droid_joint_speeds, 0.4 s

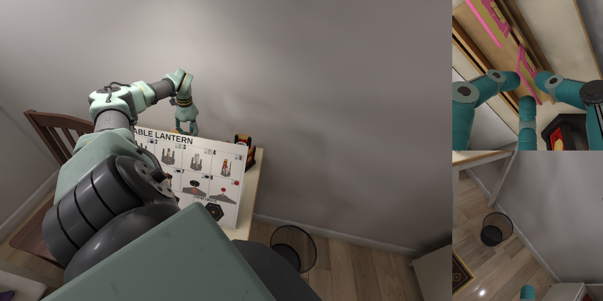R joints 17 61 17 128 -97 96 -142, 380 -260 418, 34 78 -52, 92 -39 2, 142, tips 0 -82 147, 71 41 147, -71 41 147. L joints 24 75 -32 61 -127 93 -10, 355 688 112, 0 0 -100, 78 62 0, 18, tips 0 17 146, 14 -9 147, -16 -9 147. Torso joints 480. Base. Head 52 47. Camera 72 64 715, 41 54 -73, 79 -61 0

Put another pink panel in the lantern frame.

[0.00, 0.00, 0.00, 0.00, 0.00, 0.00, 0.00, 0.00, 0.000, 0.000, 0.000, 0.000, 0.000, 0.000, 0.000, 0.000, 0.000, 0.00, 0.00, 0.00, 0.00, 0.00, 0.00, 0.00, 0.98, 0.000, -0.015, 0.000, -0.014, 0.010, -0.001, 0.012, 0.008, 0.000, 0.000, 0.000, 0.000, 0.000, 0.00, 0.00]
